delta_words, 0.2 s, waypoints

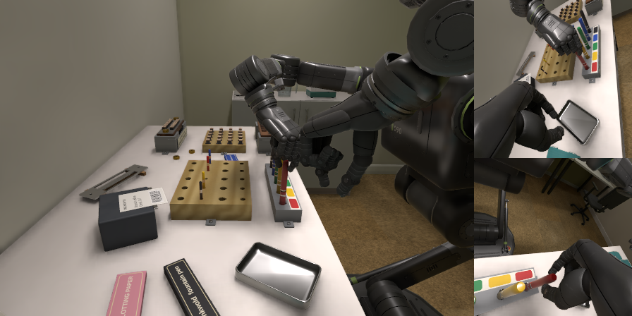R 115 258 580, -1 100 0, 75 1 -66, 7, tips 16 32 124, 16 63 125, 7 45 63, -10 43 56, -22 42 51. L 139 178 340, 0 100 0, 57 0 -82, 6, tips 15 -32 124, 15 -61 125, 6 -44 74, -10 -40 66, -21 -39 60. Base. Camera 402, 0 39 92, 100 -1 0

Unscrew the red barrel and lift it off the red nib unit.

R right 1 up 1 near 1 cw 27 open 1t500499500i500500500m500498503r500497503l500498502 L right 0 tipaway 0 close 1t500500501i500500500m500501500r500500500l500500500 B500499500
